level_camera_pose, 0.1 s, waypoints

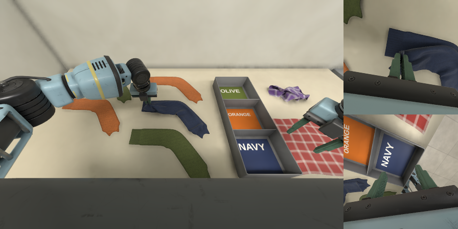R 399 346 162, 0 100 -1, 58 0 -82, 65. L -121 477 432, 0 98 21, 100 0 1, 5. Base. Head 0 54. Camera 1346, 0 81 59, 100 0 0
R600587290500600499558500418065 L470619358500598521600500501005 B500500500 E500500

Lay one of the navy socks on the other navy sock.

R600586290500600499559500419065 L469621357500598518600500501007 E500496
